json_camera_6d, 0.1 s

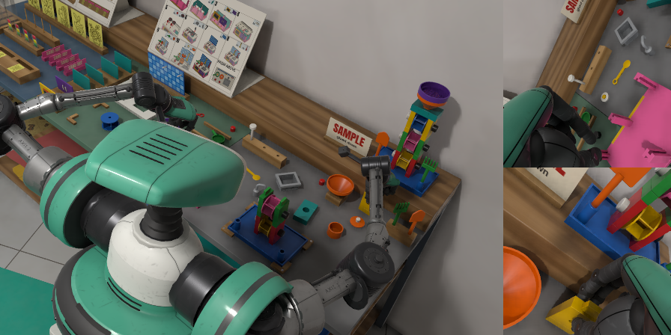R 347 85 1465, -10 74 67, 65 -46 61, 10, tips 15 34 124, 24 60 125, 6 59 125, -10 40 66, -21 39 59. L -194 -91 1376, -21 54 82, -89 24 -38, 0, tips 15 -37 125, 16 -57 126, 6 -43 74, -10 -40 66, -22 -39 60. Base. Camera 1079, 10 -73 -67
{"right": {"position": [0.347, 0.085, 1.465], "rotation": [-0.757, -0.492, 0.431, 0.646, -0.461, 0.609], "gripper": 0.010, "thumb": [0.015, 0.034, 0.124], "index": [0.024, 0.060, 0.125], "middle": [0.006, 0.059, 0.125], "ring": [-0.010, 0.040, 0.066], "little": [-0.021, 0.039, 0.059]}, "left": {"position": [-0.194, -0.091, 1.376], "rotation": [0.399, 0.809, -0.431, -0.893, 0.236, -0.384], "gripper": 0.000, "thumb": [0.015, -0.037, 0.125], "index": [0.016, -0.057, 0.126], "middle": [0.006, -0.043, 0.074], "ring": [-0.010, -0.040, 0.066], "little": [-0.022, -0.039, 0.060]}, "base": [0.000, 0.000, 0.000]}

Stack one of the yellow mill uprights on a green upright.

{"right": {"position": [0.347, 0.084, 1.464], "rotation": [-0.757, -0.492, 0.431, 0.646, -0.461, 0.609], "gripper": 0.000, "thumb": [0.017, 0.057, 0.116], "index": [0.022, 0.050, 0.121], "middle": [0.005, 0.048, 0.120], "ring": [-0.010, 0.040, 0.063], "little": [-0.021, 0.039, 0.057]}, "left": {"position": [-0.194, -0.091, 1.376], "rotation": [0.399, 0.808, -0.433, -0.893, 0.236, -0.383], "gripper": 0.000, "thumb": [0.015, -0.038, 0.124], "index": [0.016, -0.057, 0.125], "middle": [0.006, -0.043, 0.075], "ring": [-0.010, -0.040, 0.066], "little": [-0.021, -0.039, 0.060]}, "base": [0.000, 0.000, 0.000]}
